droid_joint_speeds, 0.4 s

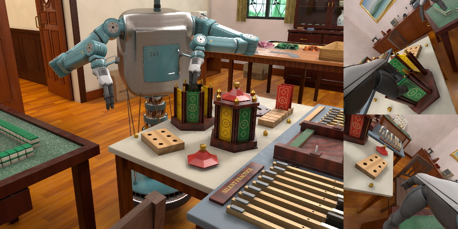R joints 24 59 -10 124 47 -82 34, 474 -346 150, 0 0 -100, 100 0 0, 96, tips 15 -12 123, 21 106 124, 4 106 125. L joints 79 38 -84 135 37 -81 70, 416 55 151, 6 -4 -100, -89 45 -7, 3, tips 15 -36 124, 22 -53 126, 4 -54 125. Torso joints 278. Base. Camera 1723 -533 544, -88 32 -34, 35 94 -1

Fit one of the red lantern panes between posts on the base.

[0.00, 0.00, 0.00, 0.00, 0.00, 0.00, 0.00, 0.00, 0.000, 0.000, 0.000, 0.000, 0.000, 0.000, 0.000, 0.000, 0.000, 0.00, 0.00, 0.00, 0.00, 0.00, 0.00, 0.00, 0.81, 0.000, 0.016, 0.000, 0.000, -0.025, 0.000, 0.000, -0.020, 0.000, 0.000, 0.000, 0.000, 0.000]
